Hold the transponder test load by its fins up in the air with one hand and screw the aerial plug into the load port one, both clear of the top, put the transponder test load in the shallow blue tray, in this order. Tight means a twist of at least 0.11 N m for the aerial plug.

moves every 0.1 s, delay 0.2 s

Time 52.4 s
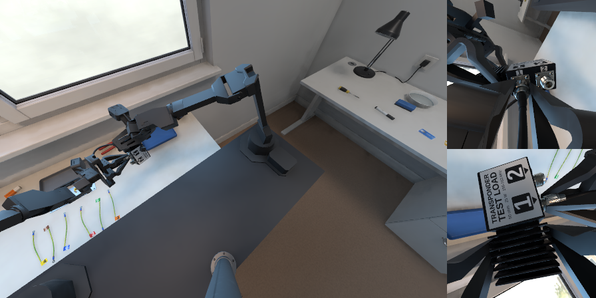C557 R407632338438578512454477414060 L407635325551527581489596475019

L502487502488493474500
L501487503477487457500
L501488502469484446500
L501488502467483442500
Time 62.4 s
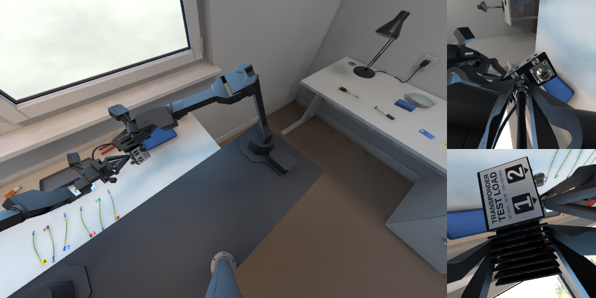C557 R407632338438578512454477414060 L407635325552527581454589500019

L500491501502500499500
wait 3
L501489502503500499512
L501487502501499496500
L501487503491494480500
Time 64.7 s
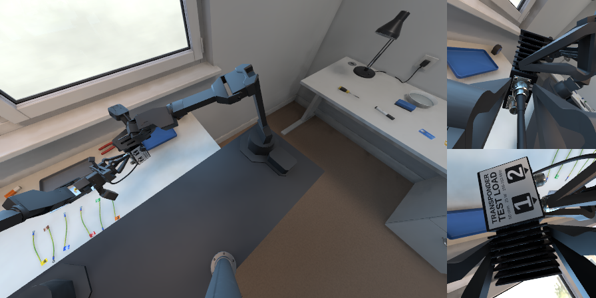C557 R407632339438578512455477414060 L407634326551526582581453464031

L501490501502500499469
L501490501505501503500
L502489501508503509500
L502489500514506518500
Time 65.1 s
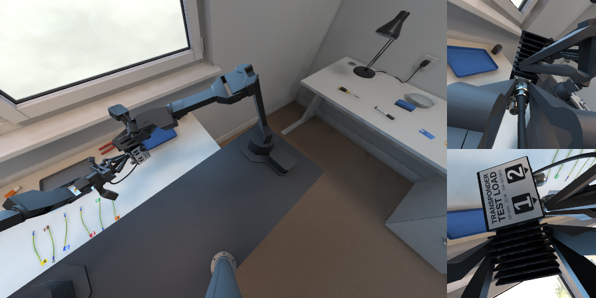C557 R407632338438578512455477414060 L407634326551526582581453465019

L502489500519509526500
L502489500523511532500
L502489501525511534500
L501488501522510529500
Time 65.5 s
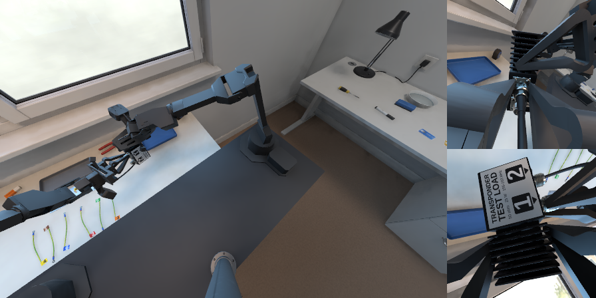C557 R407632338438578512455477414060 L407634326551526582586479453019

L502488501517507521500
L502489501513505515500
L502489501511505513500
L502489500511504512500
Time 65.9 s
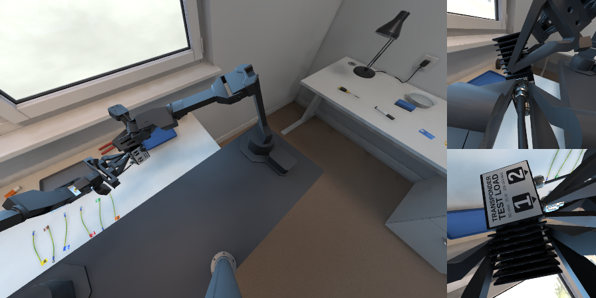C557 R407632338438578512455477414060 L407634326551526582583512445018

L502489500511505512500
L502489500514506518500
L502489500517508523500
L502489500516507521500
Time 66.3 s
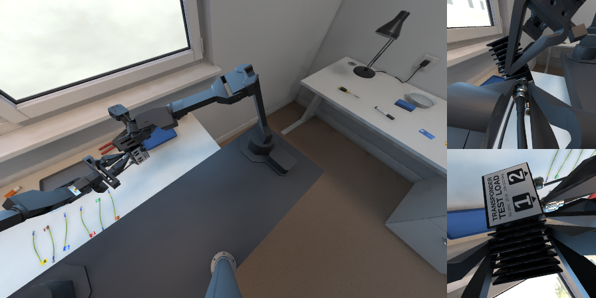C557 R407632338438578512455477414060 L407634326551526582577528443018

hold
hold
hold
L504488500505502502500
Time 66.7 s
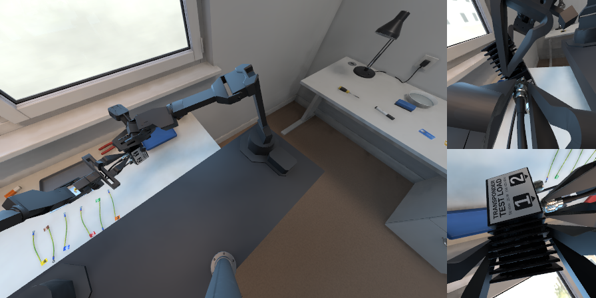C557 R407632338438578512455477414060 L407634326551526582568546443018

L503488500505502502514
L503489500504502501500
L502489499502500497500
L500491499497498490500
L499492499491494480500
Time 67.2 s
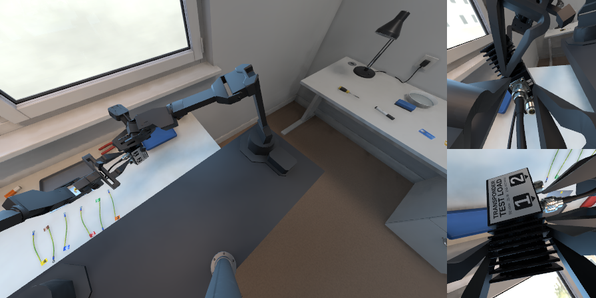C557 R407632338438578512455477414060 L407634326551526582567548443032

L499492499481490465500
L498493499473486453500
L498493500468483445500
L499493500466483443500
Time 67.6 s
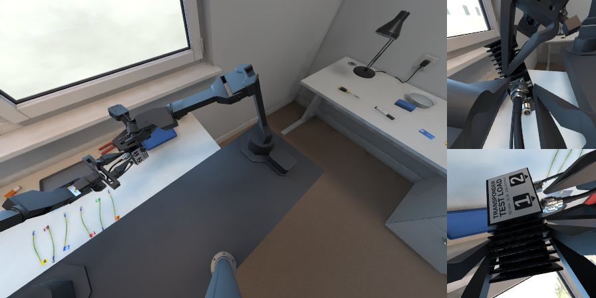C557 R407632338438578512455477414060 L407634325552525582580520443032

L499492500466483442500
L499492500465483442500
L499492500466483442500
L500492500466483442500
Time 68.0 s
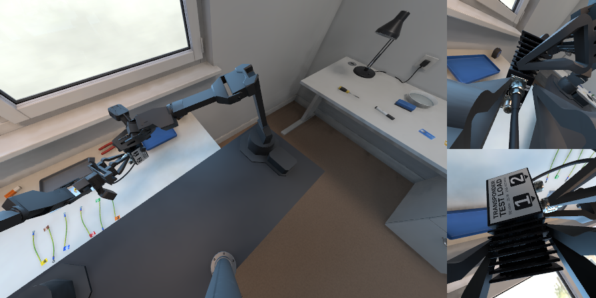C557 R407632338438578512455477414060 L407634325551525582578447467032

L500492500466482442500
L500492500465482442500
L500493500465483442500
L501492499465483442500
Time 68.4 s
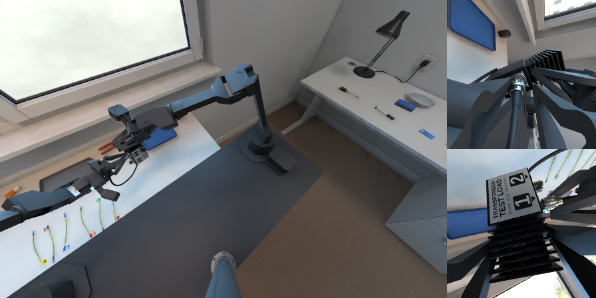C557 R407632338438578512455477414060 L406634325551525582529405511032

L501492500466483442500
L501492500470485449500
L501492500481490466500
L501492500491495483500
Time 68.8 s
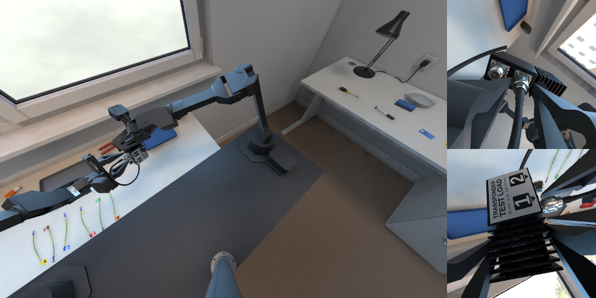C557 R407632338438578512455477414060 L406634325551526582462421549032

hold
hold
L502484495
L504477489502501499500
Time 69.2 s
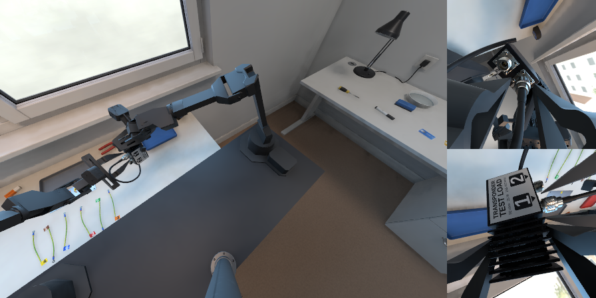C557 R407632338438578512455477414060 L406635325551526582444438555032

L506468484504501500500
L508461480506502502500
L508459478507503504500
L506460476507503505500
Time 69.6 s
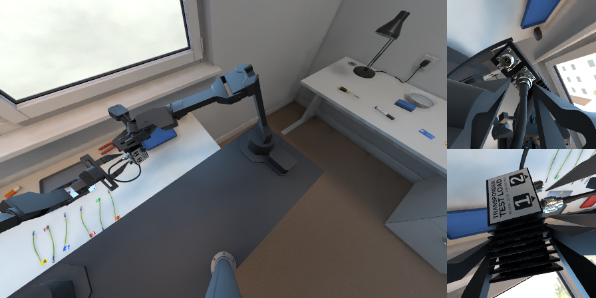C557 R407632338438578512455477414060 L407632322551527582444439556032

L499464474508503507500
L492469472508503508500
L487474470509503508500
L482479469509503509500
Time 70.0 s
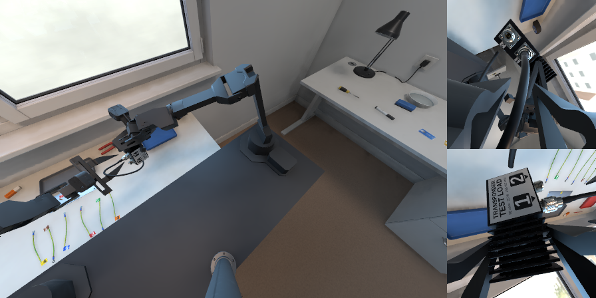C557 R407632338438578512455477414060 L408624316552527581450432554032

L482481468510503510500
L483481468510504510500
L486483472510504509500
L489486477509503507500
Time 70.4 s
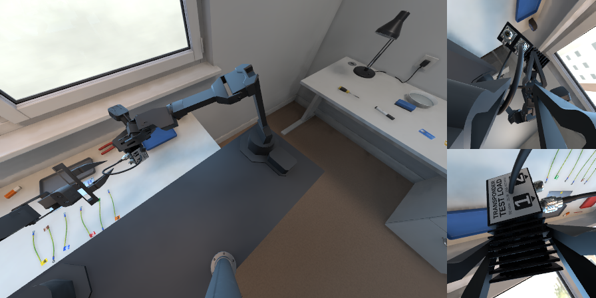C557 R407632338438578512455477414060 L403620306552526581460424551032

L493489485506502505500
L496491491
hold
hold
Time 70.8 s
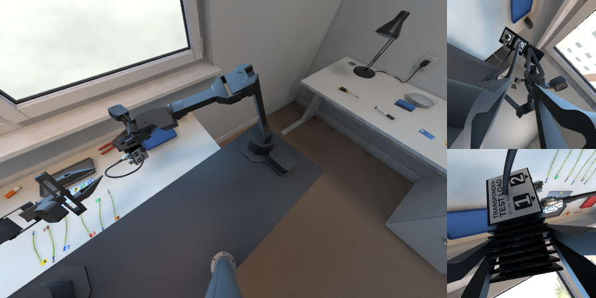C557 R407632338438578512455477414060 L400618300553526581468418547032

hold
hold
hold
hold
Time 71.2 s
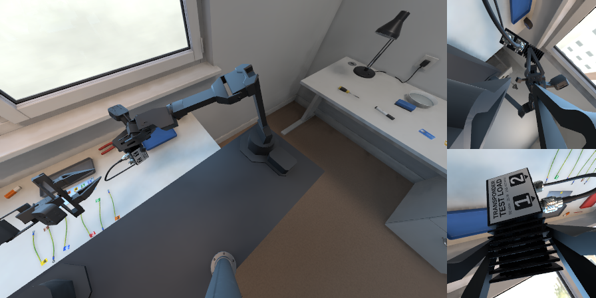C557 R407632338438578512455477414060 L400618300553526581469417547032

hold
hold
hold
hold
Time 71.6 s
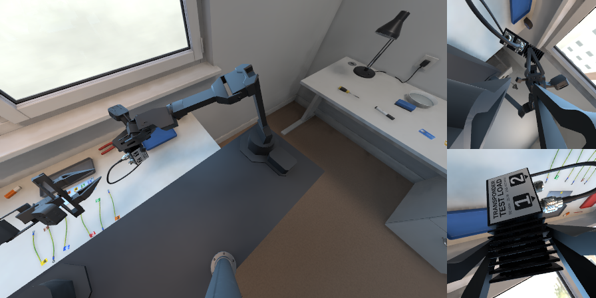C557 R407632338438578512455477414060 L400618300553526581469417547032

hold
R492482509499502505500
R486485519498505504500
R479490533493511504500
R473497544487517504500
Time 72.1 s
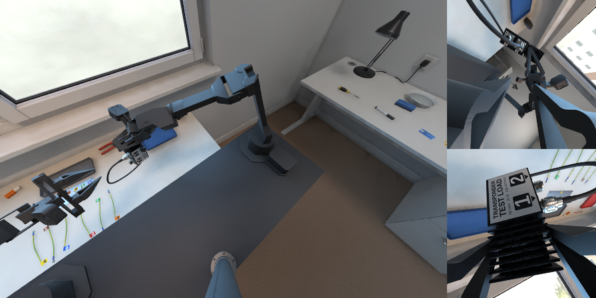C557 R406632340438578513454477414060 L400618300553526581469417547032

R474500547480522503500
R476500545474525503500
R479499538471526503500
R482499533469526503500
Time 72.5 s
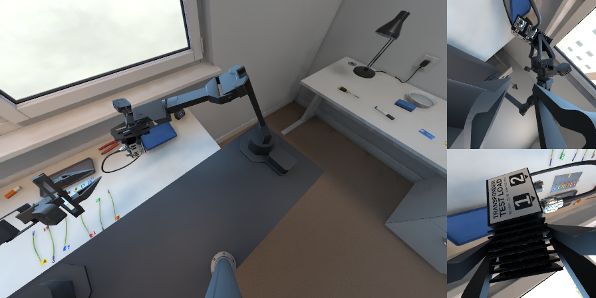C557 R400637352442580511438464430060 L400618300553526581469417547032

R484499528468526503500
R486498525468526503500
R487498525467526503500
R488497525467526503500
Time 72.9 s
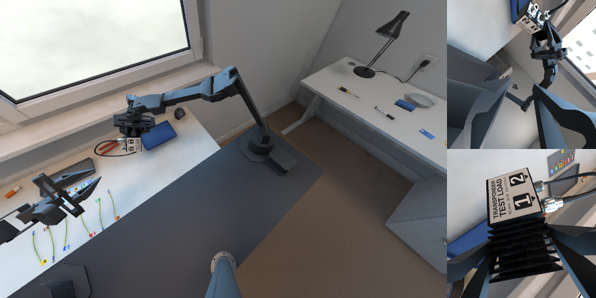C557 R396642362445583500422448466060 L400618300553526581469417547032

R489498526467526502500
R489498527468526502500
R490499526468526502500
R491500526468526501500
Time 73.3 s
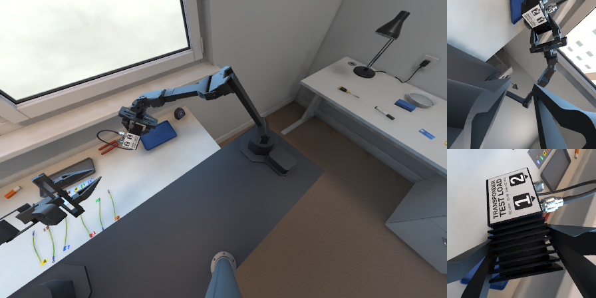C557 R395647369445582487417445508060 L400618300553526581469417547032

R493503526469526500500
R496507527469526499500
R499509528469526499500
R503513530469526498500
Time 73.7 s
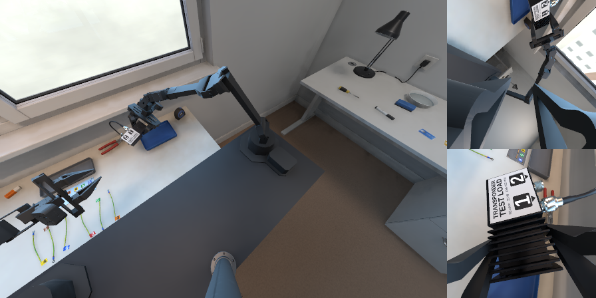C557 R394653376443578475422458547060 L400618300553526581469417547032

R507518534470526497500
R511522536472526495500
R518528537478523494500
R523530536484518493500
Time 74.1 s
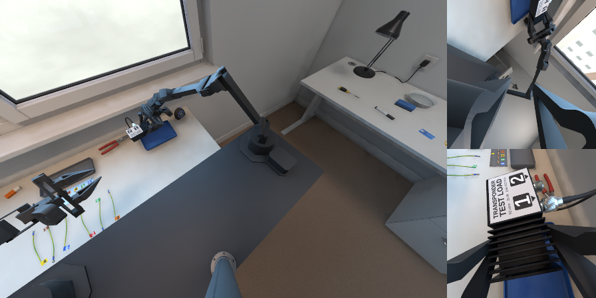C557 R397662385440572467437483576060 L400618300553526581469417547032

R522524529490512494500 L500492499503500499500
R516514520494508496500
R508503511
hold
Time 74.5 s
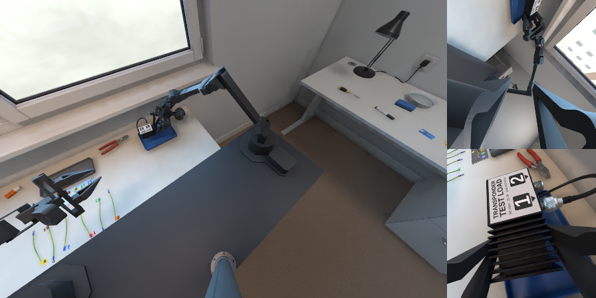C557 R404674394441573466449499586060 L400618300553526581469417547032

R498490503499502502500
R497489502
hold
hold
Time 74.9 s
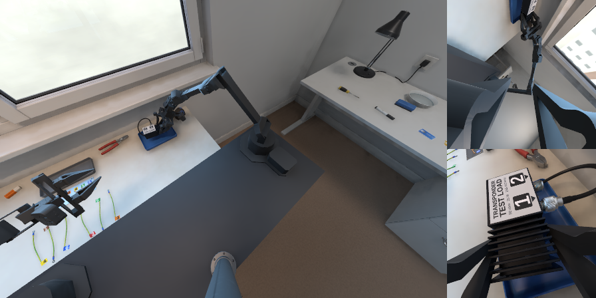C557 R406676395442574466450501587060 L400618300553525581469417546032

hold
R500494503500501502500
R504501503501501501500
R507505505502500501500
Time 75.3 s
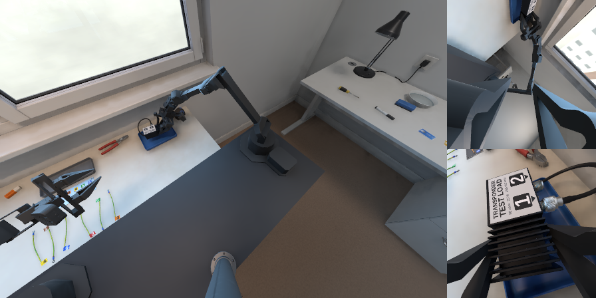C557 R406676395442574466451502587060 L400618300553525581469417546032

R507506507
R505504509502500502500
R504504509502500503500
R503504508502500503500
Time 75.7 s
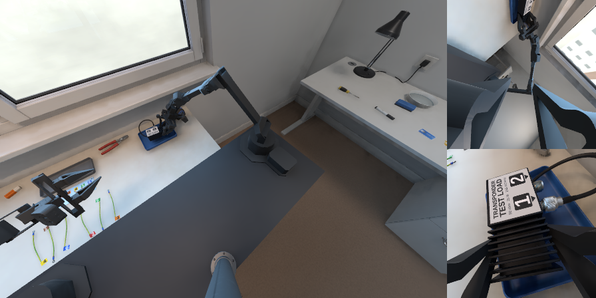C557 R409681395444575466449501586060 L400618300553525581469417546032

R502506507
R501508505501501502500
R500509504501501501500
R499508504502500500500
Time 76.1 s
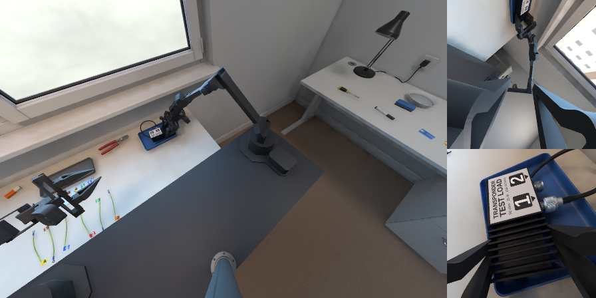C557 R411685397443575467448499586060 L400618299553525581469417546032

R499508504502500500500
R498506505
R497505506503500501500
R498506505502500500500
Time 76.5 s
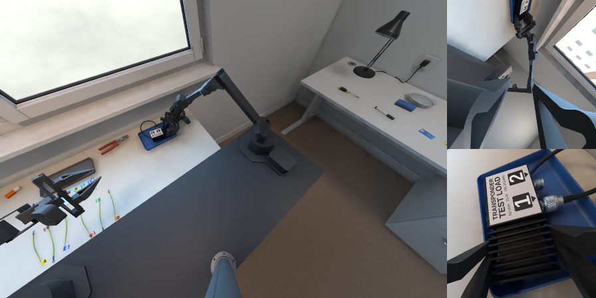C557 R411686397443575467448497585060 L400618300553525581469417546032

R500507505502500499500
hold
hold
R501507504501500499510
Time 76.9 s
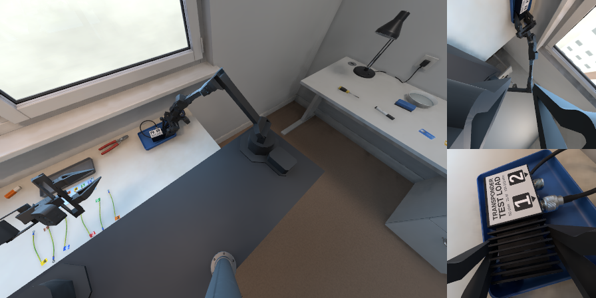C557 R410686397443575468447496585060 L400618300553526581469417547032

hold
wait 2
R502507504
hold
R500500504
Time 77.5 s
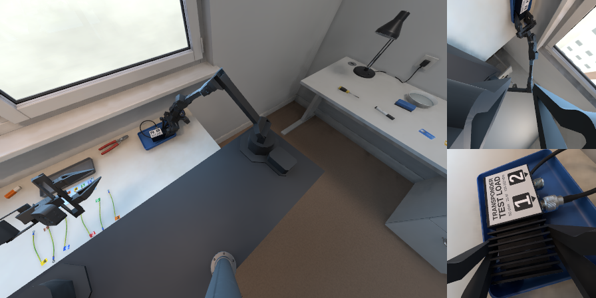C557 R411688397444576468447497585066 L400618300553525581469417546032

R499489503502499502500
R498477503503499503500
R500468504
R503458506
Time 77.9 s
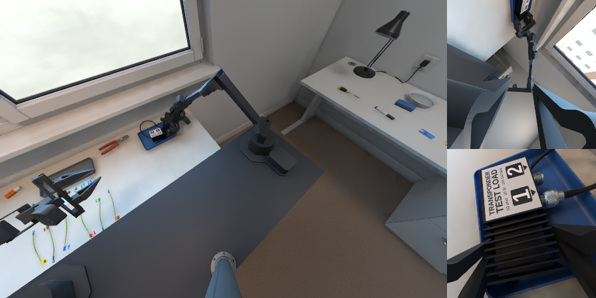C557 R411688398444576468448497585066 L400618299553525581469417546032

R505444509503499505500
R509434511
R515430512
R522430511
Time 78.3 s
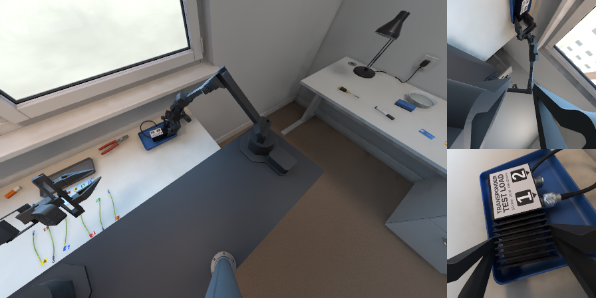C557 R414681398445577468446497584066 L400618299553525581469417546032

R528434510
R530437509
R529444509
R525451508
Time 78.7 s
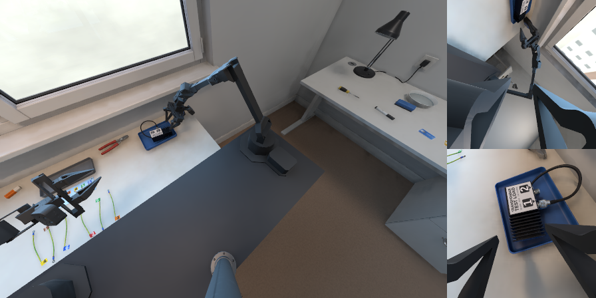C557 R423667401444576468446496584066 L400618299553525581469417546032

R516461507502499504500
hold
hold
R500478502503500504500
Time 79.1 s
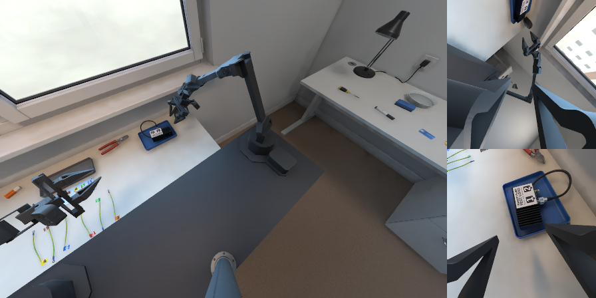C557 R430660402444576467446496584066 L400618299553525581469417546032

hold
hold
hold
R497479503
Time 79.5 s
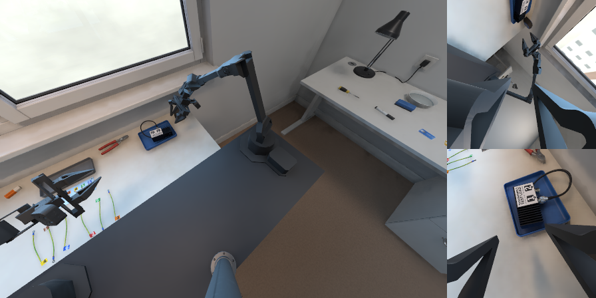C557 R430660402444576467446496584066 L400618299553525581469417547032

hold
hold
hold
hold
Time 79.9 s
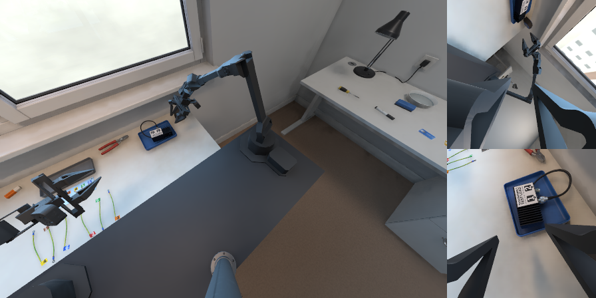C557 R430660402444576467446496584066 L400618299553525581469417547032

hold
hold
hold
hold
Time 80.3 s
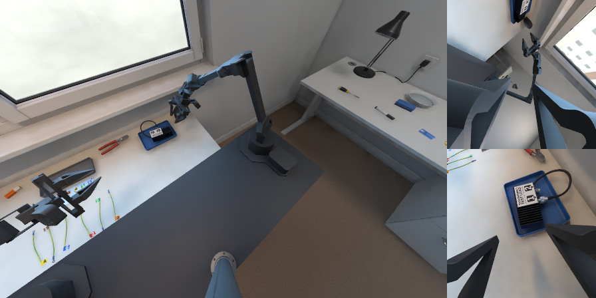C557 R430660402444576467446496584066 L400618299553525581469417547032

done
